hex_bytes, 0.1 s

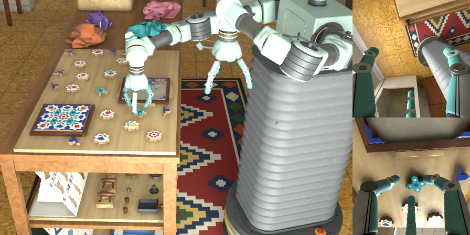R -147 969 1590, -3 100 -1, 83 2 -56, 58, tips 0 -37 147, 32 18 146, -32 18 147. L 165 729 1357, 0 100 0, -26 0 97, 142, tips 0 82 147, 71 -41 147, -71 -41 147. Base. Camera 1018, 1 54 84, 100 -1 0

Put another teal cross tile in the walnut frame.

806806830800800800A9980080F80080080080080C7F9800800800800800800800000800800800800800800800800800800800800
